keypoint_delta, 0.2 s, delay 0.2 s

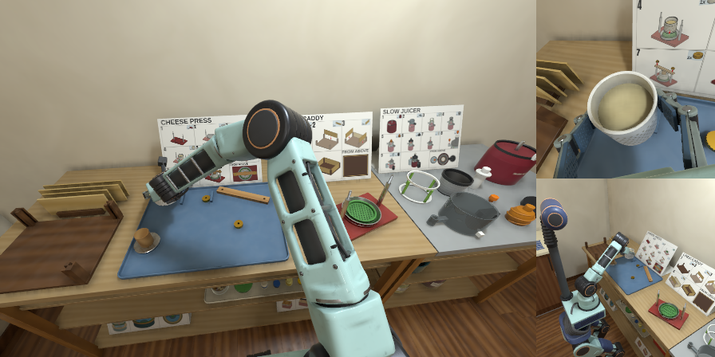R -393 536 587, -47 62 63, 81 1 59, 91. Base. Head -7 40. Camera 631, 0 64 77, 100 0 0

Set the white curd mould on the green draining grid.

R581456492511500517510500497
